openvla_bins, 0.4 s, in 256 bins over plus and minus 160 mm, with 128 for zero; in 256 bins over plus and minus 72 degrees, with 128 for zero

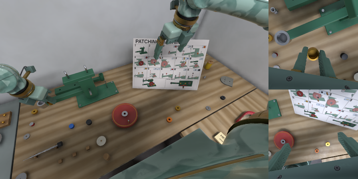R 142 -153 474, -9 46 89, 90 -34 27, 110. L -389 52 534, 4 41 91, 99 12 -10, 26. Base. Head -26 52. Camera 602, 0 -61 -79

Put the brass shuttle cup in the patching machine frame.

128 128 128 128 128 128 255 73 121 146 128 124 123 0 128 128 128 128 128
